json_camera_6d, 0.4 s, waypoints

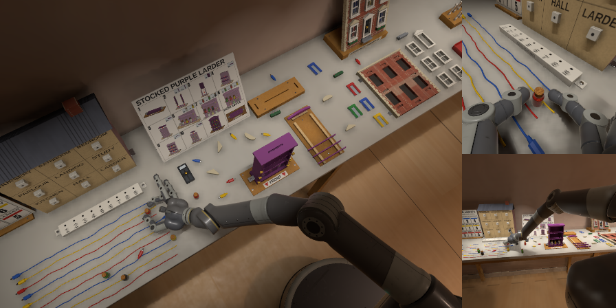R -303 214 1275, -86 -1 51, 20 -92 33, 28, tips 0 -27 176, 30 125 157, 0 25 178, -30 125 157. Base. Camera 1300, 0 -39 -92
{"arm": {"position": [-0.303, 0.214, 1.275], "rotation": [-0.465, -0.386, -0.796, 0.201, -0.922, 0.330], "gripper": 0.028, "thumb": [0.000, -0.027, 0.176], "index": [0.030, 0.125, 0.157], "middle": [0.000, 0.025, 0.178], "ring": [-0.030, 0.125, 0.157]}, "base": [0.000, 0.000, 0.000]}

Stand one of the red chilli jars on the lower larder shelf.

{"arm": {"position": [-0.303, 0.214, 1.275], "rotation": [-0.465, -0.386, -0.796, 0.201, -0.922, 0.330], "gripper": 0.016, "thumb": [0.000, -0.020, 0.175], "index": [0.030, 0.123, 0.159], "middle": [0.000, 0.017, 0.177], "ring": [-0.030, 0.122, 0.160]}, "base": [-0.001, 0.000, -0.001]}
